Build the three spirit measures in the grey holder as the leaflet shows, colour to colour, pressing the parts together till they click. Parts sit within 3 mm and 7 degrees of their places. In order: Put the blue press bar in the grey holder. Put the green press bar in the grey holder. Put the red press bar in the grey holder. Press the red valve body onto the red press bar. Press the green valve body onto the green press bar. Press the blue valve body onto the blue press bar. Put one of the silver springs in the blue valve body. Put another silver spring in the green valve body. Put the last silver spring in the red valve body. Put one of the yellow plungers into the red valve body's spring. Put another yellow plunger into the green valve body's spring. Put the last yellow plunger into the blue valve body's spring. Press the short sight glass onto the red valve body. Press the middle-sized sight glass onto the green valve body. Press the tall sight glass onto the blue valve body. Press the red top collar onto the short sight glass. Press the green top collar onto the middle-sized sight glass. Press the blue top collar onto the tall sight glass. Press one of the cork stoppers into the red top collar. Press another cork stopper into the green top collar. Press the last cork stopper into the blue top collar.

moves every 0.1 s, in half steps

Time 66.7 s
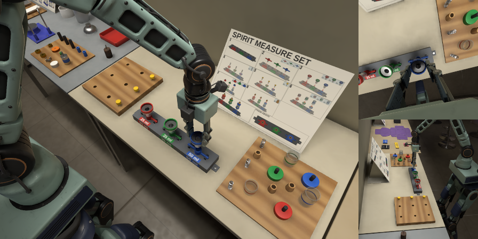C552 R508651355500600500575500434048e447520336

R500528500
R501526502
R500528500
R500534500
R498538501
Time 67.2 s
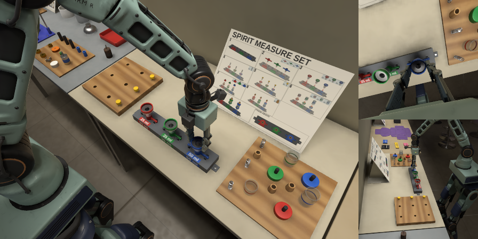C552 R508658355500600500575500434048e451523338

R500530500500498500500
hold
hold
R497520499
R497512499
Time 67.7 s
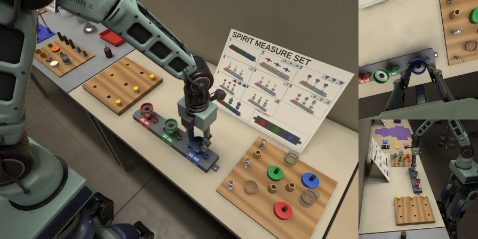C552 R508658355501600500576500434048e451523338

R497502499
R497494499
hold
R500494500
hold
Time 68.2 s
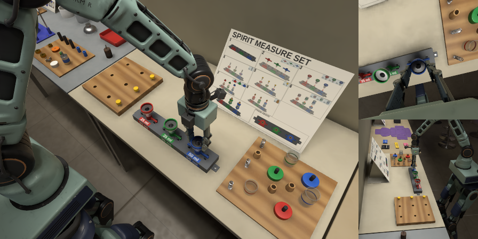C552 R508657355500600500575500434048e450522338

hold
R497502499
R497506499
hold
R500502500
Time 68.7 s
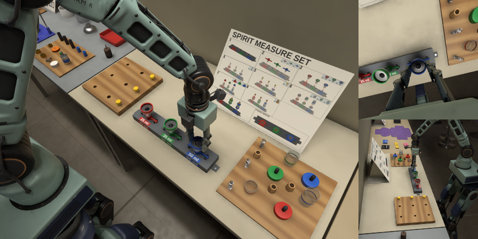C552 R508658355500600500575500434048e451523338

hold
hold
R500500500500500500512
hold
R500500500
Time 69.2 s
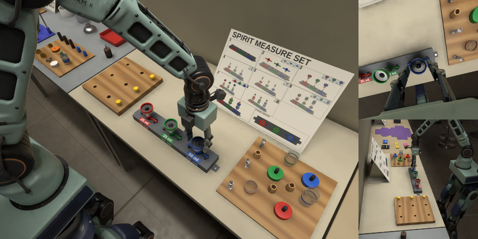C552 R508658355500600500576500434060e451523338

hold
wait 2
R500492500
R500484500
R500478500
R501474497500500500466
